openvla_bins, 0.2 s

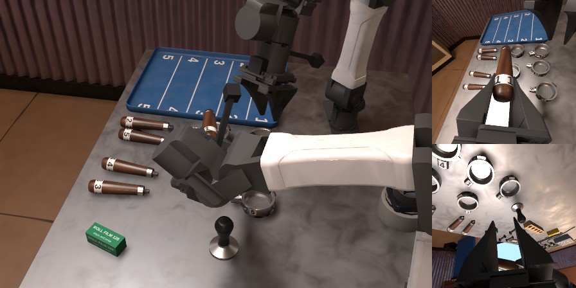R 108 -62 1011, -23 91 34, 72 39 -57, 32. L -11 -17 893, -14 -20 97, 90 37 21, 29. Camera 819, 0 -75 -66

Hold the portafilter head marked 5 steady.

140 141 139 139 165 153 108 128 128 128 128 128 128 64
